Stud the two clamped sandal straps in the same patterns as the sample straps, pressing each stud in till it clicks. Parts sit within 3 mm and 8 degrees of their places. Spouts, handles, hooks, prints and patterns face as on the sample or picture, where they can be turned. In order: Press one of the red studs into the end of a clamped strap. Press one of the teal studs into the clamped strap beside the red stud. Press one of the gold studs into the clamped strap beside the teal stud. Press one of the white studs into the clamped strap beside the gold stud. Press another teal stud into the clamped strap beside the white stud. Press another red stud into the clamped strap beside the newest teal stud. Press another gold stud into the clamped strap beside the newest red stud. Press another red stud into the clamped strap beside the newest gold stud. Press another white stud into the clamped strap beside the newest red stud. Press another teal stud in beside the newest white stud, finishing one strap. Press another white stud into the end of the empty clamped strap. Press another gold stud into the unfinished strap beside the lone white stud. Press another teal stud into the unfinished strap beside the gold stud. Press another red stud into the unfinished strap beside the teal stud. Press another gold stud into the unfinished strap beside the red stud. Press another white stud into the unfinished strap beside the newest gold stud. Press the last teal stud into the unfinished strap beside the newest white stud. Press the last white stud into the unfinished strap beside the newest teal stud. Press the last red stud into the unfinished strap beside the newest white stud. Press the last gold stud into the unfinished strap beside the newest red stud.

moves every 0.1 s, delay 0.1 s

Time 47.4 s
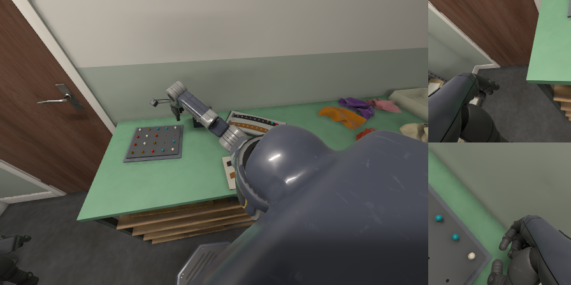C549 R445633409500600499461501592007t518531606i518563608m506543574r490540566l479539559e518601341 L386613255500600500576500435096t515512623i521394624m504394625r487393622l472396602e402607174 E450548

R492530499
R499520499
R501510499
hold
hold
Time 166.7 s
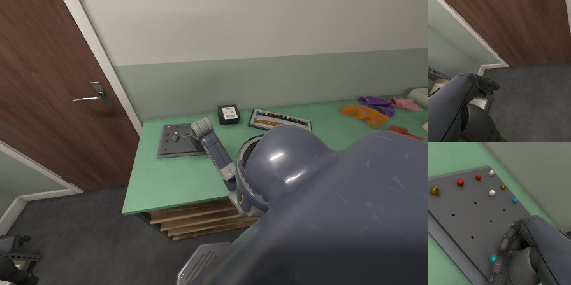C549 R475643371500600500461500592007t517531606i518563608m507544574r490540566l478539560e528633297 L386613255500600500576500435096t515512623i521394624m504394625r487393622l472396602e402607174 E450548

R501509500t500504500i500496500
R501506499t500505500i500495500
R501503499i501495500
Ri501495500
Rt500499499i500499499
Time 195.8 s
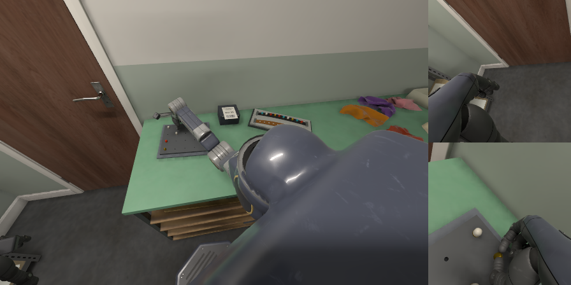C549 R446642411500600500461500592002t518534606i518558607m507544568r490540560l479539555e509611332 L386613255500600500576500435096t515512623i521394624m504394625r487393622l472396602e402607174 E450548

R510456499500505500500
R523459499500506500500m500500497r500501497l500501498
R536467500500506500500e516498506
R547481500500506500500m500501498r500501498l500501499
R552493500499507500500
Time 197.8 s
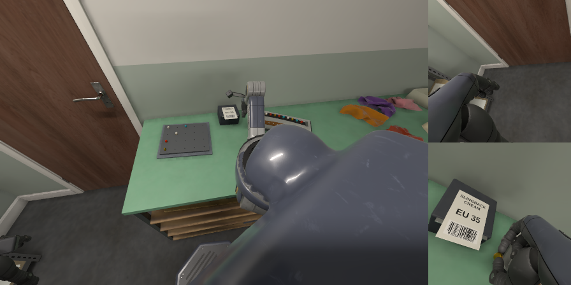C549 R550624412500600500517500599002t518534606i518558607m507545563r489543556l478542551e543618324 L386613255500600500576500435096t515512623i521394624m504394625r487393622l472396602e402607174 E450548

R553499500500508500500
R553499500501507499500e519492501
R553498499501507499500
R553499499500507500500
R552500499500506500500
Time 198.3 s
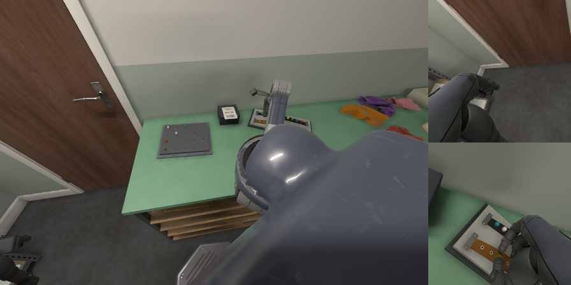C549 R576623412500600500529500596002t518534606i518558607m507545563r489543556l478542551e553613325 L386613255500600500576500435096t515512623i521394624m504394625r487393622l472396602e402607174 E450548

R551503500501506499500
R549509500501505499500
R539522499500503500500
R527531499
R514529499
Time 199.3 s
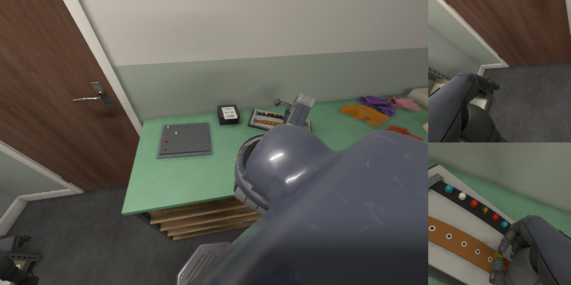C549 R604639412500600500537500593002t518534606i518558607m507545563r489543556l478542551e559610323 L386613255500600500576500435096t515512623i521394624m504394625r487393622l472396602e402607174 E450548

hold
hold
R499498499
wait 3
R500503499
R500507499
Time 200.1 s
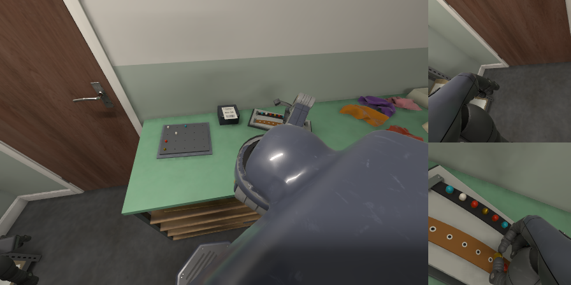C549 R603639412500600500537500593002t518534606i518558607m507545563r489543556l478542551e559610323 L386613255500600500576500435096t515512623i521394624m504394625r487393622l472396602e402607174 E450548

R500507499
R500506499
R500505499
R500504499
hold
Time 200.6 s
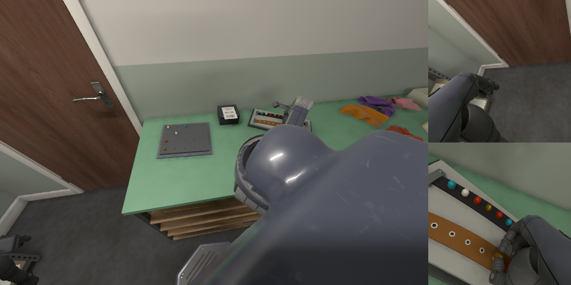C549 R603643412500600500537500593002t518534606i518558607m507545563r489543556l478542551e558611323 L386613255500600500576500435096t515512623i521394624m504394625r487393622l472396602e402607174 E450548

hold
hold
R501500499t502512494i502489494m500500501r500500501l501500501
R501501499t503519489i504483489
R500502499t503521487i504481487
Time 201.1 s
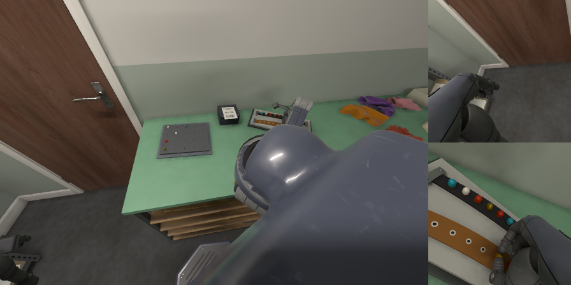C549 R604643412500600500537500593002t518534606i518558607m507545564r490542556l478542552e558611323 L386613255500600500576500435096t515512623i521394624m504394625r487393622l472396602e402607174 E450548

R500503499t503522487i504480487m500500499
R500505499r500501499l500500499
R500507499i504480486
R500510499t503522486
R500513499
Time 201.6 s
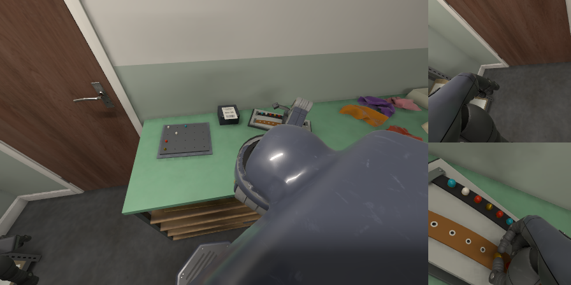C549 R604644413500600501537499593002t518534606i519557608m507545563r490543556l478542551e558611323 L386613256500600500576500435096t515512623i521394624m504394625r487393622l472396602e402607175 E450548

R500515499
R500517499
hold
hold
R500511499t502517491i503484491
R500506499t501506497i501494497
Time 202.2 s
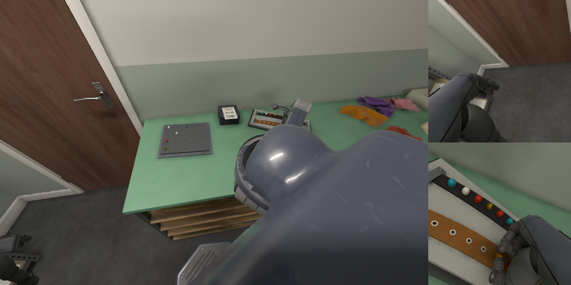C549 R604644414501600502537498593002t518534606i519558607m507545563r490543556l478542551e558611324 L386613256501600500576500435096t515512623i521394624m504394625r487393622l472396602e402607175 E450548

R500502499t500499500i500501500
R500497499t500497500i500502500
R500489499t500496501i500503500
R500478499t500498500i499504500m500499502r500499501l500499501
R495466498500498500500m500499505r500499502
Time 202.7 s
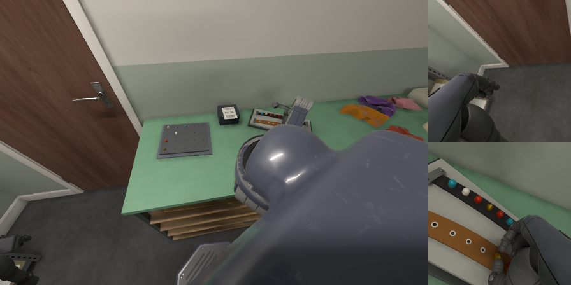C549 R603639412500600500537500593007t518531606i518561607m507545563r490543556l478542551e558610323 L386613255500600500576500435096t515512623i521394624m504394625r487393622l472396602e402607174 E450548

R487458497500495500500t500501500m500498507r500498506l501498505e505493504
R473464496500494500500m500499507r500499504l501499503e500499501
R461474495500494500500m499500506r500499507l501499505
R452486494500493500500r500499505l501499504
R448496494500493501500r500499503l501500504
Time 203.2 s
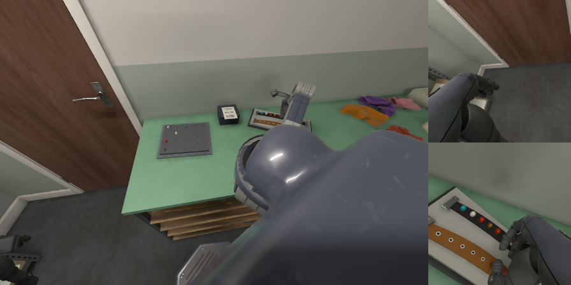C549 R589623411501600500528499596006t518531606i518562607m506543573r490541563l478539557e556611324 L386613255500600500576500435096t515512623i521394624m504394625r487393622l472396602e402607174 E450548

R448499494500493501500r500500502l500500502
R448499493500493500500r500500501
R448500493499492500500
R448500494499492501500
R448499494500492501500
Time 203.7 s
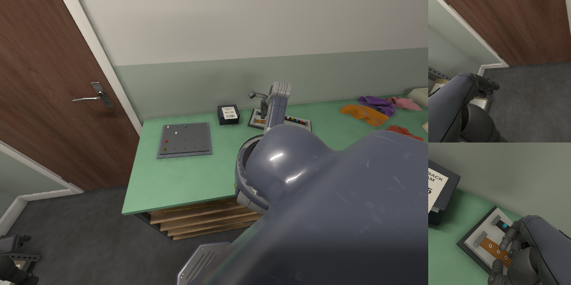C549 R560623408501600500514500599006t518531606i518563607m506543573r490540566l478539559e546618321 L386613255500600500576500435096t515512623i521394624m504394625r487393622l472396602e402607174 E450548

R448499494500492500500
R448500494500492500500
R448500493500492501500e489504499
R448499493500491501500
R449499494500491500500
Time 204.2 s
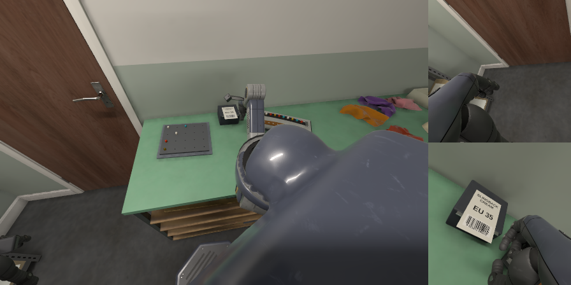C549 R528623405500600500497500600006t518531606i518563607m506543573r490540566l478539559e539621320 L386613255500600500576500435096t515512623i521394624m504394625r487393622l472396602e402607174 E450548

R448500494500492500500
R448499494500492500500
R448499494500492501500
R449499494500492501500
R449500494500492500500
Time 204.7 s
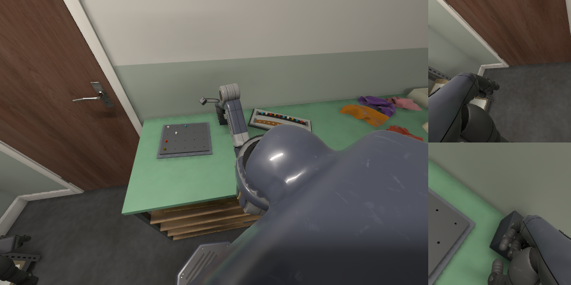C549 R498623402500600500481500598006t518531606i518563607m506543573r490540566l478539559e530621323 L386613255500600500576500435096t515512623i521394624m504394625r487393622l472396602e402607174 E450548

R449499494500493500500
R448499494500493500500
R448499494500493501500e484491510
R449499494500493501500
R450500494500494500500
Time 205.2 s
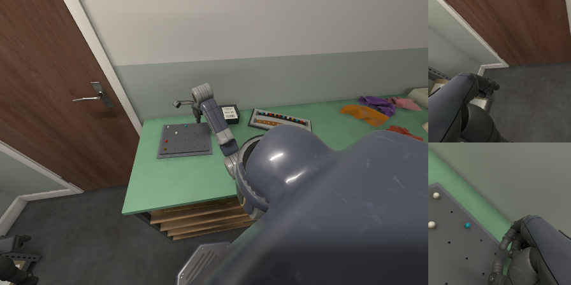C549 R469623399500600500468500595006t518531606i518563607m506543573r490540566l478539559e521617328 L386613255500600500576500435096t515512623i521394624m504394625r487393622l472396602e402607174 E450548

R450506494501494500500
R454514494501495501500
R466527495500497501500
R479535497
R491532498
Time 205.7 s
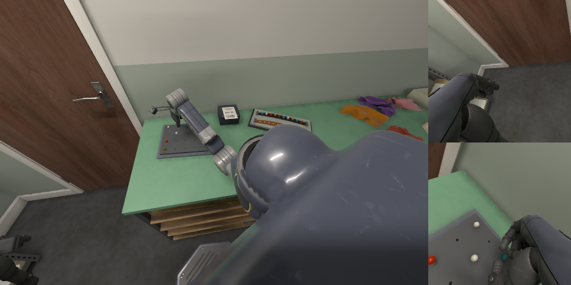C549 R448632397500600500461501592006t518532606i518563607m506543573r490540566l478539559e512616327 L386613255500600500576500435096t515512623i521394624m504394625r487393622l472396602e403607174 E450548

R497521499
R500510500
hold
hold
R502499499
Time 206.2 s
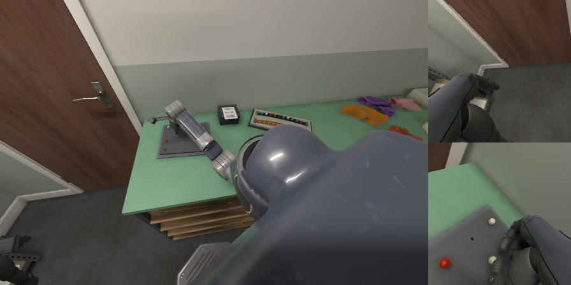C549 R446641397500600500461500592006t518532606i518563607m506543573r490540566l478539559e512618325 L386613255500600500576500435096t515512623i521394624m504394625r487393622l472396602e402607174 E450548

hold
R501502499
R502507499
R502511499
R502510499
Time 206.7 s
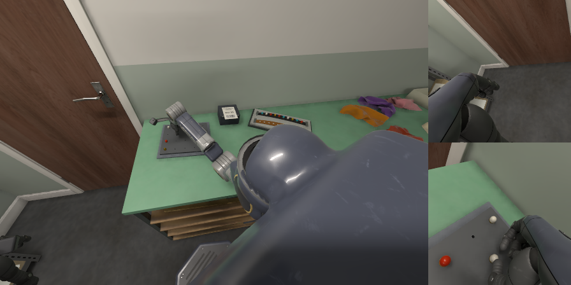C549 R447644397500600500461500592006t518532606i518563607m506543573r490540566l478539559e513619324 L386613255500600500576500435096t515512623i521394624m504394625r487393622l472396602e402607174 E450548

R501507499t500505500i501496500
R501504500
Ri500495500
R500500499t500499500i500495500m500500501
Rt500498499i500499499
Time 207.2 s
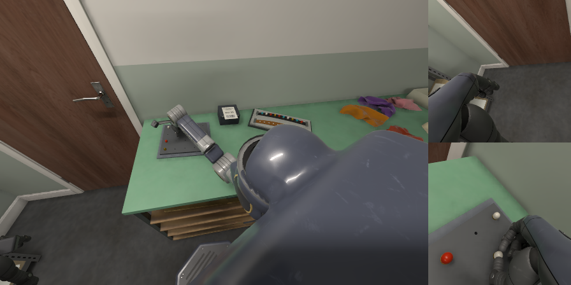C549 R447646397500600500461500592001t518534607i518558608m506543574r490540566l478539559e513620323 L386613255500600500576500435096t515512623i521394624m504394625r487393622l472396602e402607174 E450548

Rt501502498i501497498m500500498r500500498l501500498
Rt501506497i501496497m500500497r500500497
Rm500500497r500500497l501500497
Rt501507497i501494497m500500497r500500497
Rt500507497m500500497r500500497l501500497
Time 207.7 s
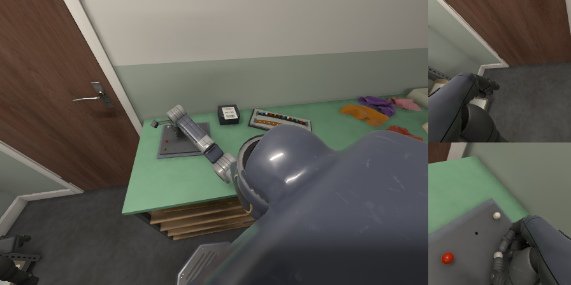C549 R447646397500600500461500592001t518534606i519558607m506543570r490540563l479539556e513620323 L386613255500600500576500435096t515512623i521394624m504394625r487393622l472396602e402607174 E450548

R501500500m500500497r500500497
R502500500m500500497r500500497l500500498
Rm500500497r500501497l500500498
hold
Rm500500497r500501498l500501498
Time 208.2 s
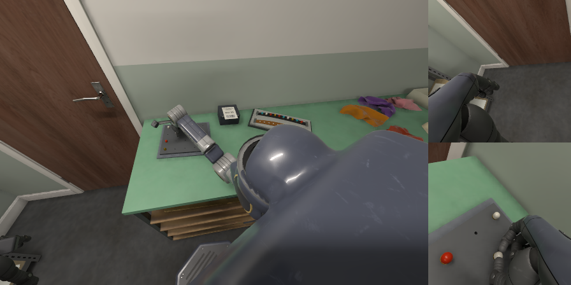C549 R447646397500600500461500592001t517535606i519558607m506543566r490541558l479539553e513620323 L386613255500600500576500435096t515512623i521394624m504394625r487393622l472396602e402607174 E450548

Rt501506498i501495498m500501498
R501499499t501503499i500497499r500501499l500501499
R501491499r499502500l500501500
R501480500e500493509
R505465500500502500500t500504498i501496498
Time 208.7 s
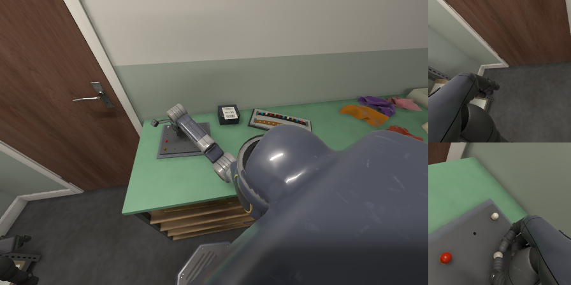C549 R447642397500600500461500592001t518535606i518558608m506544564r490542557l478541552e513619325 L386613255500600500576500435096t515512623i521394624m504394625r487393622l472396602e402607174 E450548

R512455501500505500500
R525458502500507500500i501495498
R538468504500507500500t501505498m500501500r500500499
R548482506500507500500t501506497i501494497l500501499
R553494506500507500500t501507497m500501499
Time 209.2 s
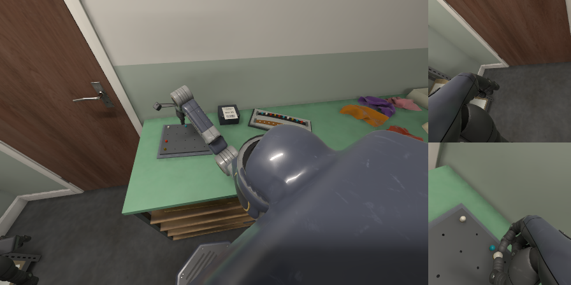C549 R466623399500600500474500597002t518535606i519558608m506545564r490543557l478542551e517616328 L386613255500600500576500435096t515512623i521394624m504394625r487393622l472396602e402607174 E450548

R555499506500508500500i501493496
R555500506500508499500
R554500506500508499500r500501499e520505494
R554500505500508500500
R554500505499509500500
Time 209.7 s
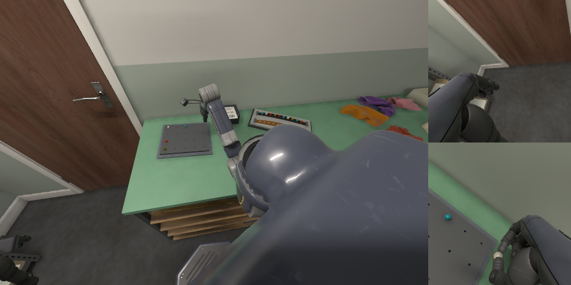C549 R494623402500600501488499599002t518535606i518558608m506545563r490543556l478542551e528621323 L386613255500600500576500435096t515512623i521394624m504394625r487393622l472396602e402607174 E450548

R554499506499509500500
R554499506500509500500
R554499506500509499500
R554499506500509499500
R554499505501509500500
